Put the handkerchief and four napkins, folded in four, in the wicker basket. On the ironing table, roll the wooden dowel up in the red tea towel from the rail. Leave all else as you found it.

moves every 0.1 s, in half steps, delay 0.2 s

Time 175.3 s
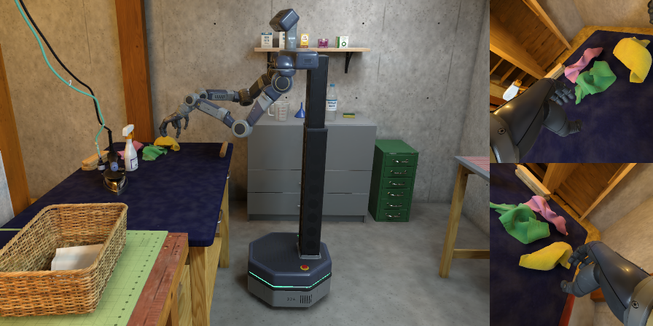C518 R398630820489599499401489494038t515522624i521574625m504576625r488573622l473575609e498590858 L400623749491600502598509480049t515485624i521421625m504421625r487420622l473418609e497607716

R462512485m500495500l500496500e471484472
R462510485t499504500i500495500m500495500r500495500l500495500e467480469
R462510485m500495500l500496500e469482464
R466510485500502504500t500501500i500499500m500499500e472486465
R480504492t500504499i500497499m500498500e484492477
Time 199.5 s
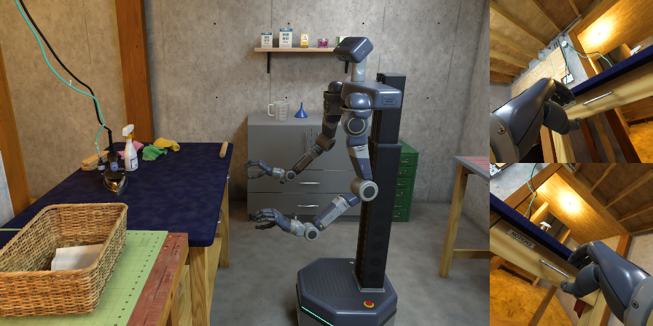C518 R503678751407538503463407501041t515519624i521574625m504575625r488575622l472577609e616643784 L509684618404527499526595515041t515481624i521425625m504426625r488425622l472423609e627656636

L466486517489508501500e470504506
L471488510489506501500
L478490504489504501500
L483490502492504502500
L487492502494502501500
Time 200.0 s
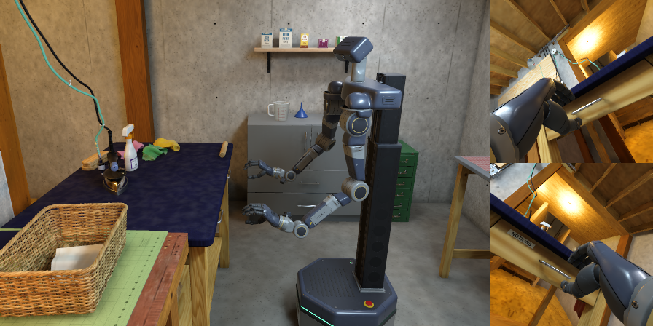C518 R503678751407537503463407501041t515519624i521574625m504575625r488575622l472577609e616643784 L500681623403526502526596504041t515481624i521425625m504426625r488425622l472423609e620656638

L493496499496502500500
L498498501
hold
hold
hold
hold
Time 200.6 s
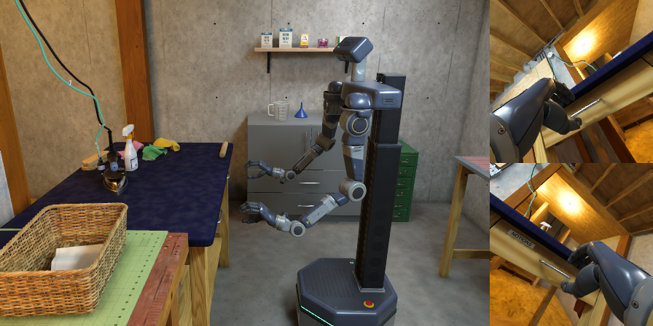C518 R503678751407537503463407501041t515519624i521574625m504575625r488575622l472577609e616643784 L497680623403526503526597499041t515481624i521425625m504426625r488425622l472423609e617657637

hold
L501498497
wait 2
R497500499t500501500i500499500m500499500r500499500 L499500498t500499500i500501500m500501500r500501500l500501500
R486504498500500504500t500503500i500498500l500499500 L490500498
R473508495501500506500t500508499i500496500m500498500r500498500l500498500 L478502500m501500500r500502500l500502500
R466510494501500506500t500502500i500499500m500499500 L471502501t500495500i500503500m500501500
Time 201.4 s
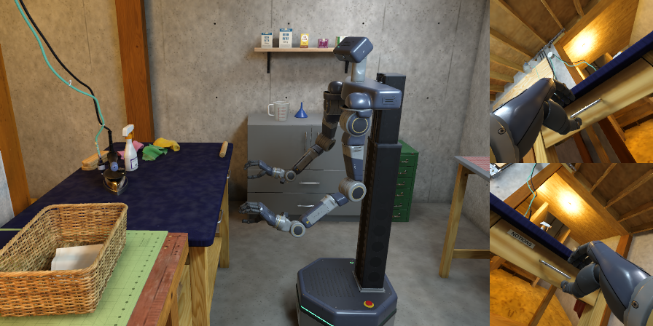C518 R502678751407537503463407501040t515519624i521574625m504574625r488575622l472577609e614643784 L497680623403526503526597499040t515481624i521426625m504426625r488425622l472423609e616657637

R466510494500500509500t500499500l500498500 L474502502t500498500i500502500m500502500r500502500
R471510494500500509500t500497500m500499500r500499500 L474502502t500496500i500503500l500501500
R471508496500500509500t500499500i500499500m499500500r500499500l500498500 L474500502t500500499i500501500l500501500
R470504497500500509500t500505500i500497500m500499500 L476500501t500501500m500501500r500501500l500501500
R472502498501500506500t500499500i500499500 L476500501t500501500e477498489
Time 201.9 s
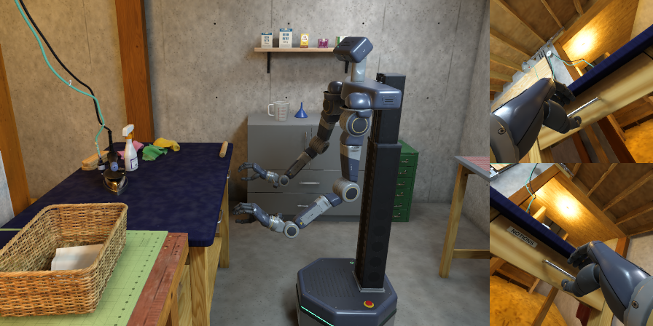C518 R493681750405530503470405501036t515522624i521572625m504573625r488573622l472575609e602646777 L489681623403526503526597499034t515477624i521429625m504428625r488427622l472425609e607657636

R473500500t500505500i500497500m500498500 L476498501
R473498500t500498500i500501500m500499500 L478498500500498500500
R476498501 L477498503
R478500500 L476500501
R478498500 L476498501
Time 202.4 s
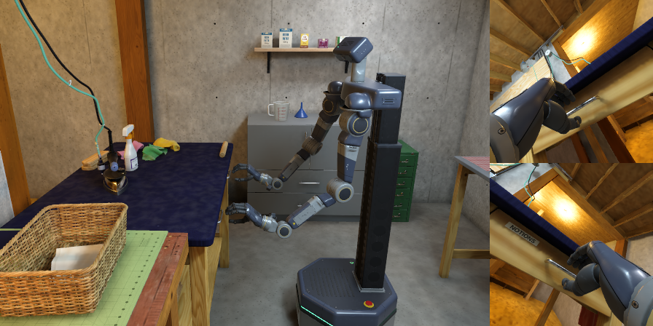C518 R485682750404526503474404501031t515525624i521569625m504571625r488572622l472574609e595646774 L482681623403526503526597499034t515478624i521429625m504429625r488428622l472426609e602656634

R478498500 L479498502
R479498499 L479498502
R482498500 L479498502
R489498501
hold
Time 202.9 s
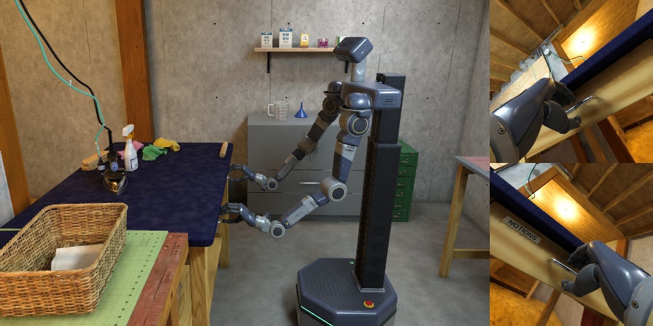C518 R478682749404526503474404501034t515522624i521571625m504571625r488572622l472574609e586644771 L475681624403526502526597499034t515478624i521429625m504429625r488428622l472426609e593654633

L502496499
hold
Rm500501500 L500498500
Lm500498500
hold
R504496498 Lm500498501
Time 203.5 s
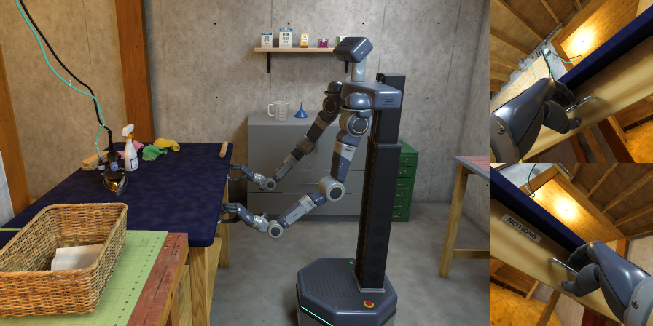C518 R477682750404526503474404501034t515522624i521571625m504571625r488572622l472574609e586644771 L474681624403526502526597499033t515478624i521429625m504430625r488428622l472426609e593654633

Rm500502501 Lm500498501
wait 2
R500498500t500503500i500498500m500499500r500497500l501497500 Lt500497500i500502500m500501500r500503500l500503500
Rt501514497i500492498m500496498 Lt501486497i500508498m500504499
Rt502526492i499486496m500492497r500497500 Lt502474492i499514496m500508497l500503500
Rt503532488i499482495m500490497 L500500500t503468488i499517495m500510497
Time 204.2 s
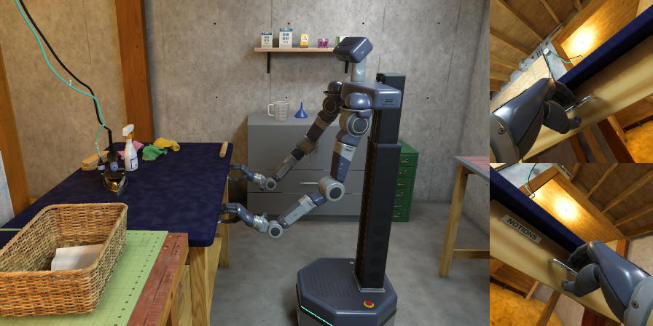C518 R477682749404526503474404501034t515522624i521571625m504571626r488572622l472573609e586644771 L474681624403526502526597499033t515477624i521429625m504429625r488429622l472426609e593654633

Rt502517494i500490498m500493499r500496500l500497500 Lt502483494i500510498m500507499r500506500l500506500
Rt502517493i500492498m500495499r500494500l500494500 Lt502482492i500509497m500505499l500507500
R503492501499500503500i500492497 L502490499i500509497r500505500
R502492499t502519491i499489496m500494499r500493500l500492500 L502492499t503480491i499512496m500505499r500506500l500506500
R500492500t502519491r500494500 L500492500
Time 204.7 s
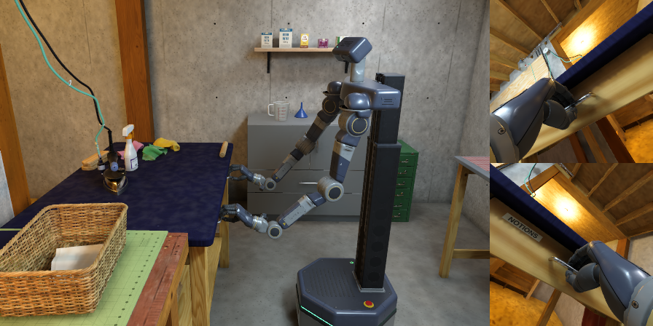C518 R476682750404527503473404501002t516542620i521557623m504560623r488565622l473567609e586644771 L473682624404526502526596499002t516459620i521443623m504441623r488436622l472434609e592654633

R500492500t503520491i500490497m501495500r500495500l500495500 L500492500t503479490m500505499r500505500l500504500
R503492501t503520490i500491497m501497499r500496500l500497500 Lt502479490i500510496m500504499r500504500l500504500
Rt503521490i500491497m500497499r500497500l500497500 Lt502479490i500510497m500504500r500504500
Rm500497500r500497500l500497499 Ll501502500
Rt503522489i500491496 Lt503477489i500511496r500503500l501503499
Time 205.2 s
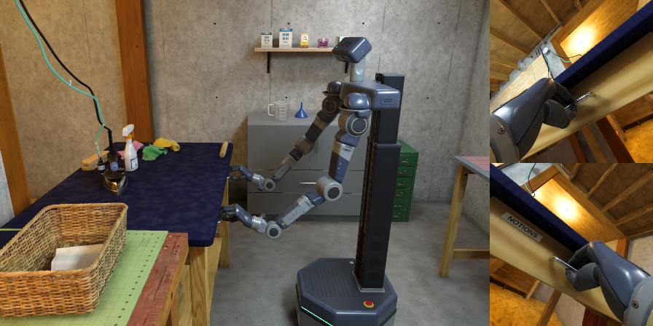C518 R475682750403526503474403501000t516544620i520552622m505554622r488557622l472560610e585644770 L472682624404526502526596499000t516456620i520447622m504446622r488443622l472440609e591654633

Rt503523488i500490496m500497500r500497500l501497499 Lt503476488i500512495m501503499r500503500
Rt503524488i499489496l501498500 Lt503475488
Rm500497499 Lt503475487i499512495m500503499l501501500
Rt503525488i499488495r500498500 Li498512495
Rm500497499l500498499 Lt503474487i498513495m500503499r500502499
Rt504526487i499487495 Li498513494r501505498
Rt504527486m500497499r501495497 Li499514494l500502499
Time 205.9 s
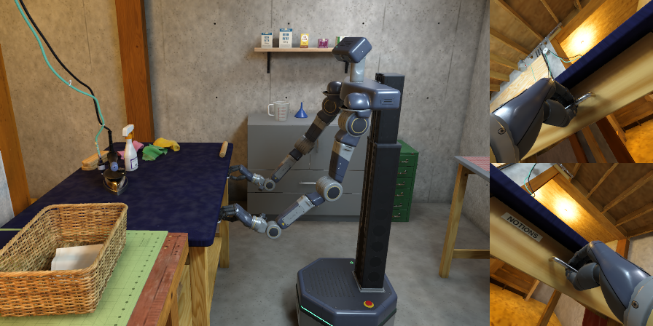C518 R475682750403526503474403501000t516544621i521551623m504551622r488553622l473559610e585644770 L472682624404526502526596499000t516456621i521448624m504449622r488447622l472441609e591654633

R509494500i498487494m500496499 L508492498t504473486m500504499
R513494500t505528485i501486493r500496498 L513492498
R518494500i502485493r500497499 L517492498t504472485i498515493
R522494500m501496498 L521492498l500501500
R524494499l500499500 L524492499t504471485
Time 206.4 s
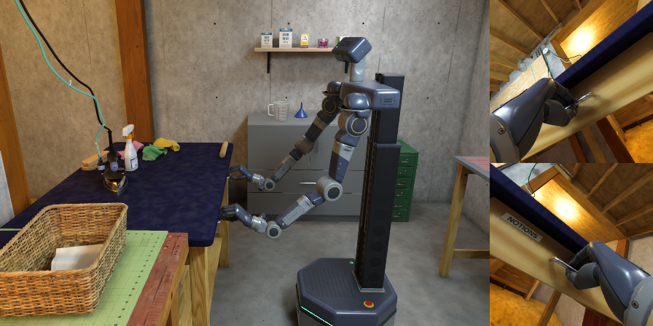C518 R475682750403526503474403501000t515544622i520552624m504550623r488552622l472559609e586644771 L472682624404526503526597499000t516457622i522448624m504450623r488448622l472441609e592654633

R521494498t504528485 L522492500r500503499
R521494498 L521492498
R521494498 L521492498
R523494497 L522492500
R523492497 L522492500
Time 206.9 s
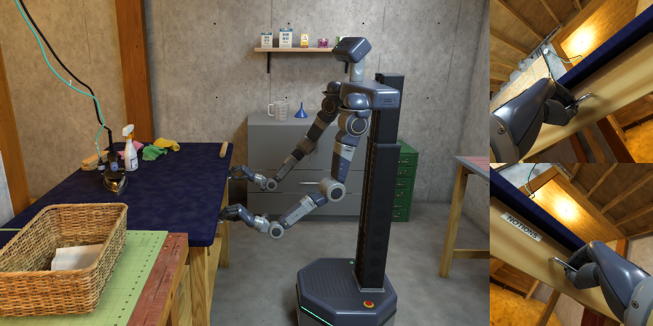C518 R478682750403526503474403501000t516544622i523551624m505549623r488552622l473559609e588644772 L475682624404526503526596499000t516456622i522448624m504450623r488448622l472441609e595655633

R521494498t504529484l501498500 L521492498
R521494498 L521492498t504471483i497516492m500504497l501501500
R519492497 L520492499
hold
R513494498 Lt504471484i494516492
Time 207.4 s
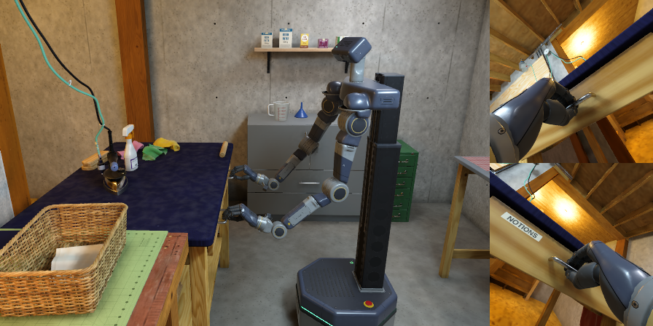C518 R481682750403526503474403501000t516544622i523551624m505549623r488552622l473559610e591645773 L478682623404526503526596499000t516456622i523448624m504450623r488448622l472441609e599655634

hold
hold
Li499515493m501503499
R517494498t505530483i496485493l500498499 L514492497m501504499
R526494498 L523490497
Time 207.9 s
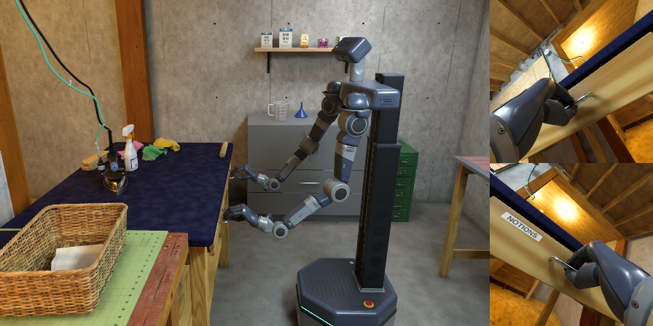C518 R482682750403526503474403501000t516544622i523551624m505549623r488552622l473559610e592645773 L479682624404526502526596499000t515456622i519448624m504451622r488449622l472441609e599656634

R534492497 L532490498t507471484
R536494496i492484492e533508504 L537490498r500502499
R536494496 L537492498
R536494496 L534492497
R535492498i498484492m500496498l501499500 L534490497
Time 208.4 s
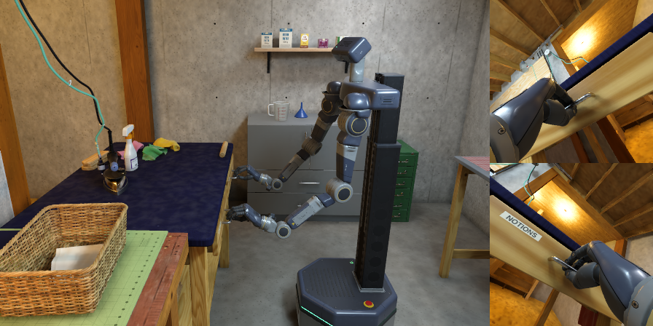C518 R487682749404526503474403501000t516544622i523551624m505549623r488552622l473559609e598647775 L484682624404526503526596499000t515456622i517448624m504451623r488449622l472441609e605657635

R535492498i500484493 L534490497l500501500
R535492498 L534492497t507470483
R535492498t506530482i499484492l500498499 L534490497
R535492498t506531482i502484492 L534490497l500502499
R535492498l499499500 L534490497r500501500
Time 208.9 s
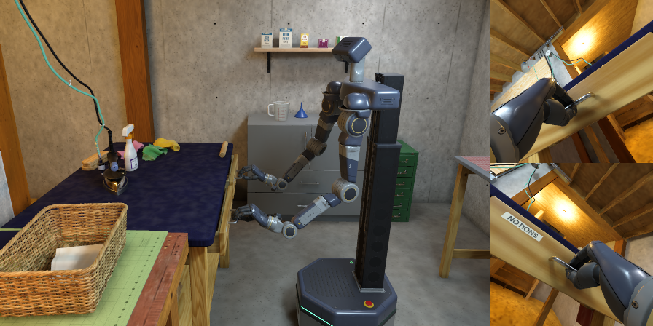C518 R494682749404526503474403501000t515544622i517552625m505549623r488552622l473559610e605647776 L490682623404526503526596499000t515456622i517448624m504451623r487449622l472441610e611657636

R534492497 L536490496
R534492497t507531482l500499500 L536490496l500501500
R537492498l500498499 L534490497r500502499
R537492498i501484493 L534490497
R534492497e524498504 L536490496
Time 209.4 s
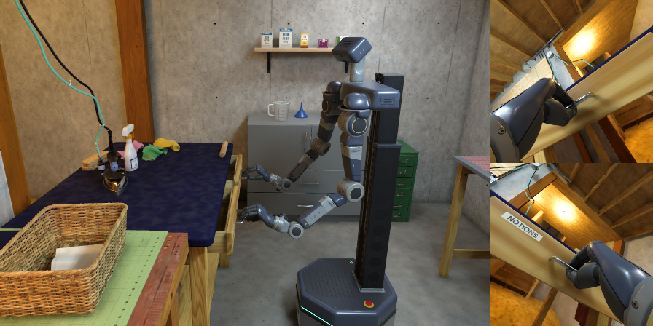C518 R501682749404526503474403501000t515544622i519552624m505549623r488552622l473559610e610647778 L497682623404527503527596499000t515456622i517448624m504451623r487448622l472441609e617657637

R534492497l500499500e523498502 L536490496
R534492497i501483492e521496505 L534490497
R535492498e520496508 L534490497
R534492497t506532481 L534490497t507469482
R534492497t506532481 L534490497
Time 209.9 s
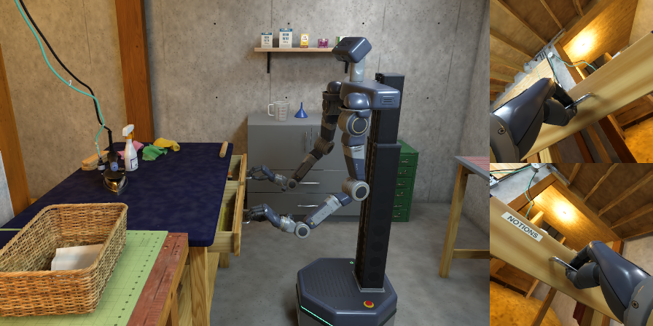C518 R507682749404526503474403500000t516545622i521552625m505549623r488552622l473560609e615646780 L504682623404526503526596499000t515456622i517448624m504451623r487449622l472441609e623656639

R534492497 L536490496
R536490496 L536490496l499501500
R536490496l501498500 L534490497
R534492497i495483491 L534490497
R533492495 L536490496l500502500
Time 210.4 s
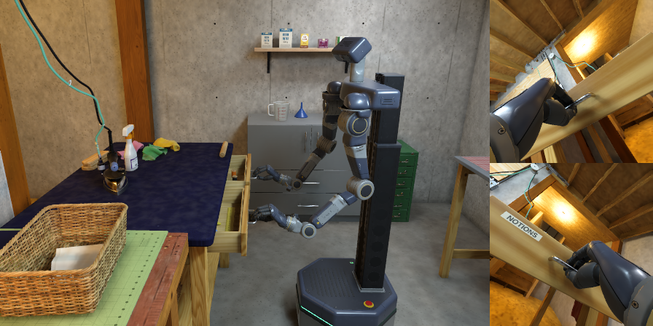C518 R514682749404526503474404501000t517545622i524551625m505548623r488552622l473559609e618645781 L510682623404526503526596499000t515456622i517448624m504451623r487449622l472441609e627655640

R534490497 L536490496
R530490497t507532480 L530490497r501501500
Ri498483492 Ll500503499
hold
hold
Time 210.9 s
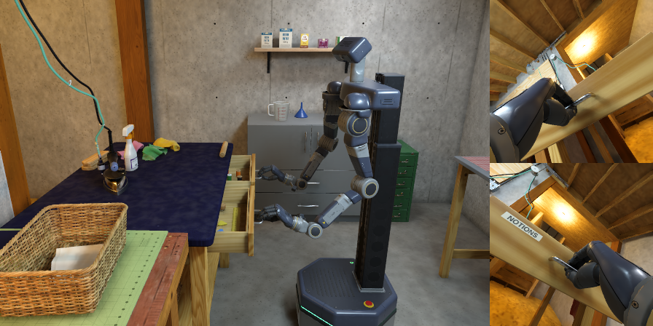C518 R520682749404526503474404501000t516545622i521551625m505548623r488552622l473559610e621643784 L516682623404526503526596499000t515456622i517448624m504451623r487449622l471442610e632654641

Ri499483492 Ll501502500
R505490497t508533480r500498499 L505490497 B499500500
R501490497 L503490496t507468481 B497500500
R499490498 L499490498l500503499 B495500500
R495490498i498483491 L495490498 B493500500
R492490497t507533479 L492490497 B492500500
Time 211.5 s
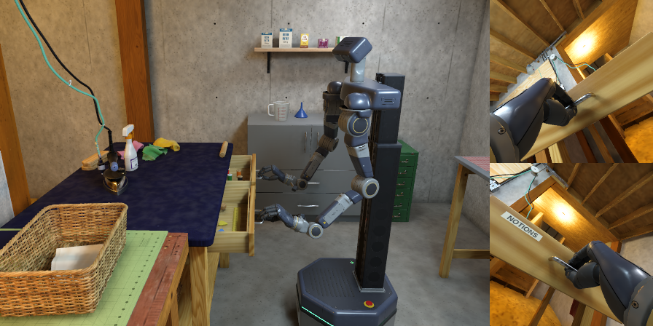C518 R520682749404526503474403500000t516545622i521552625m505548623r487552622l473559610e621643783 L516682623404526502526596499000t515456622i517448624m504451623r488449623l472442610e632654641

R490490498 L490490498 B491500500
R487490497 L487490497l501502500 B490500500
R485490496 L486490498 B488500500
R483490497i498483491 L483490497 B487500500
R481490498 L481490498r499501500l501503499 B486500500
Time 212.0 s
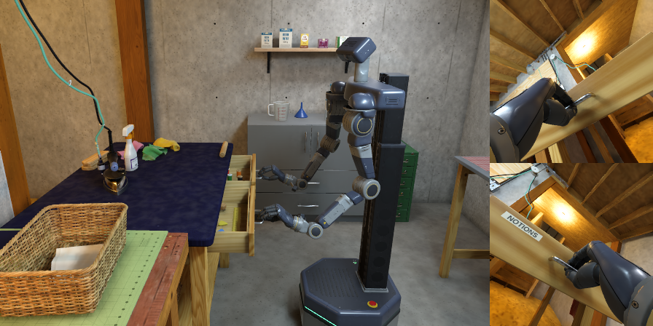C518 R520682749404526503474403500000t516545622i522551624m505548623r487552622l473559610e624645782 L516682623404526503526596499000t515456622i517448624m504451623r488449623l471442610e634655640

R479490497i498483492 L479490499 B486500500
R479490497t508533479i500484492 L479490497l500503499 B485500500
R477490498 L477490498r500502499 B484500500
R477490498i498483491 L477490498r501501500 B484500500
R477490498i499483492 L477490498 B484500500
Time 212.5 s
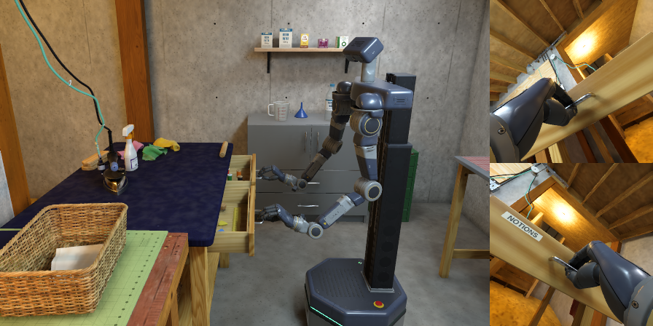C518 R520682749404526503474403500000t516545622i521552625m505548623r487552622l473559610e627646779 L516682623404526503526596499000t516456622i517448624m504451623r487449623l471442610e635656638

R477490498 L477490498 B484500500
R479490497i497482491 L479490497 B484500500
R479490497e483504488 L479490497 B485500500
R480490496i498482491 L479490499 B485500500
R481490498i499483492 L481490498 B486500500
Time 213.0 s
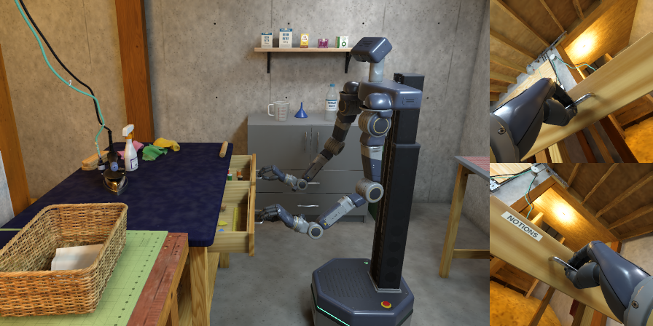C518 R520682749404526503474403500000t517545622i521552625m505548623r487552622l473559610e629646777 L516682623404526503526596498000t516456622i517448624m504451623r487449623l471442610e636657636

R483490497 L483490497 B487500500
R486490498i498482491 L486490498t507467480l501503499 B488500500
R487490497i497480490 L486490498 B488500500
R489490496 L488490499 B489500500
R492490497i498481490r501497499 L492490497 B491500500
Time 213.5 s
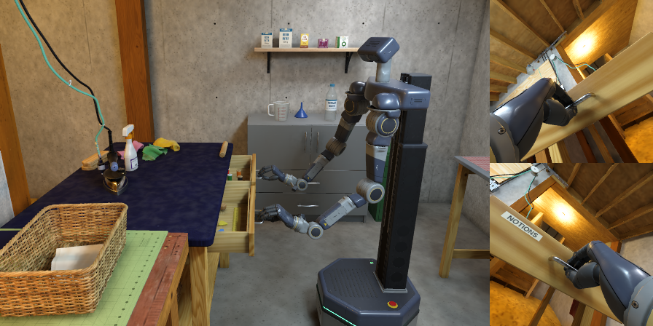C518 R520682749404526503474403500000t517545622i523552625m505548623r487552622l473559610e630646774 L516682623404526502526596499000t516456622i517448624m504451623r487449623l472442610e637657634

R495490498i500483492 L495490498l501502500 B493500500
R497490499i500484492 L496490497 B494500500
R501490497i501484493r501498500 L501490497 B495500500
R504490498i502485493 L504490498l500503499
hold
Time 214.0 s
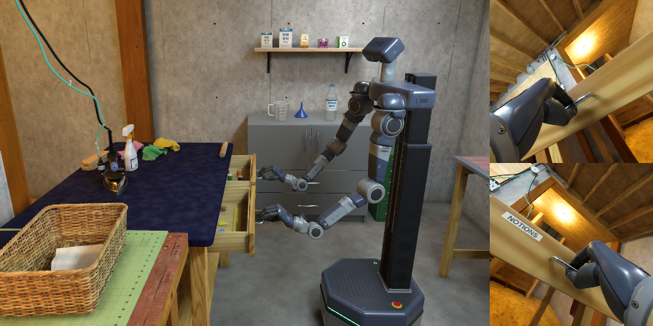C518 R520682749404526503474403500000t516545622i518553625m505548623r488552622l473559610e631646773 L516682622404526503526596499000t516456622i517448624m504451623r487449623l472442610e637656633

Rt506533479i502483492r500498499l498498499
Ll501503499
Rt506533479i498483492
Ri495483491r500498499l501498500
hold
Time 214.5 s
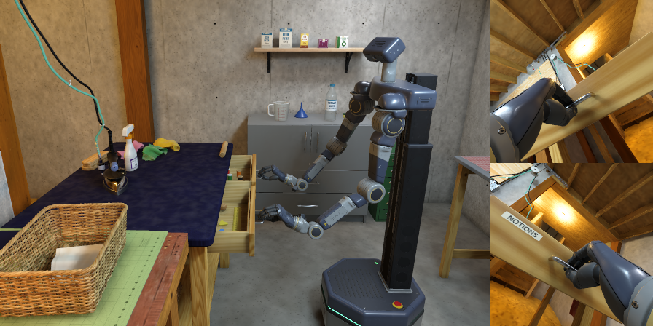C518 R520682749404526503474403501000t517545622i525551625m505548623r488552622l472559609e630646773 L516682623404526502526596499000t516456622i517448624m504451623r487449623l472442610e637656633

Ri498483492
Ll500502499
hold
Rt507533479i496482491l502497499 Lt507467480
R506494499500500500500 L506496499500500500500l501502500
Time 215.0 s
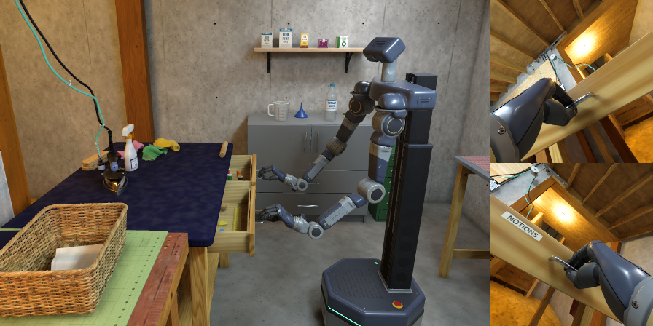C518 R520682749404526503474403501000t517545622i524551625m505548623r488552622l472559610e630646773 L516682623404526502526596499000t516456622i517448624m504451623r487449623l472442610e637656633

R513496500 L513496498
R522494500i499483492l501498499 L524494499r500502499
R531494500 L530494498
R535494498l502498499 L535494498
R535492498i497480490r500497499l502499500 L535494498
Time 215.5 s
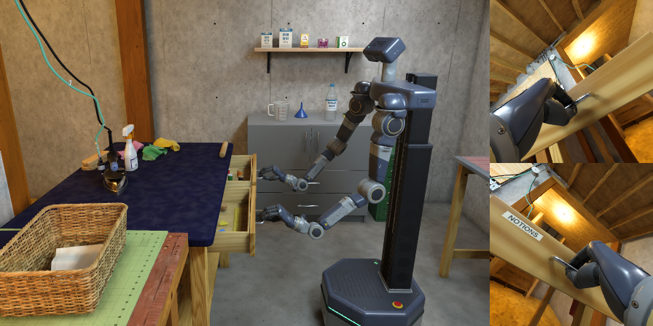C518 R522683749404526503474404500000t516546621i522553625m505548623r488552622l473560610e633646774 L518682622404527502527596498000t516456622i517448624m504451623r487449623l472441610e639656634

R534492497 L535494498t507467480
R532492498l501500500 L533494499
R533492499i499482491r501496499l500499499 L535494498
R535492498i500483492 L535494498
R535492498i500482491 L535494498
